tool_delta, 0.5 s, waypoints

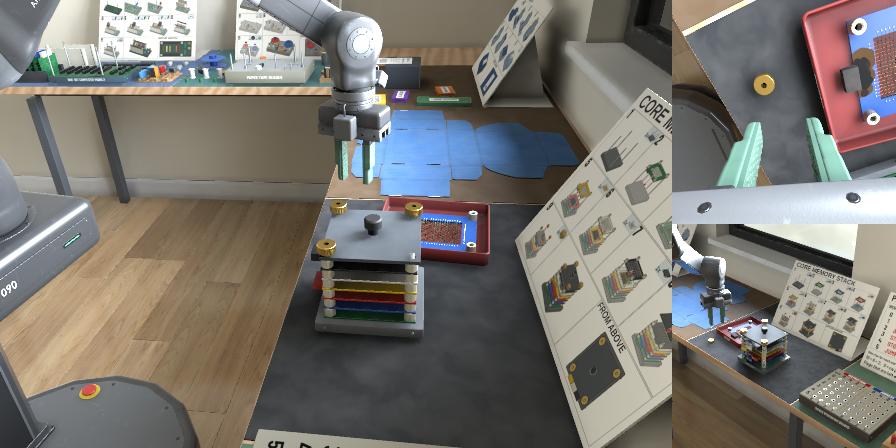R 17 393 845, 0 100 -1, 90 0 -45, 35. Base. Camera 1241, -2 50 86, 100 4 0

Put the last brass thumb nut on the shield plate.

R519478559500500464500
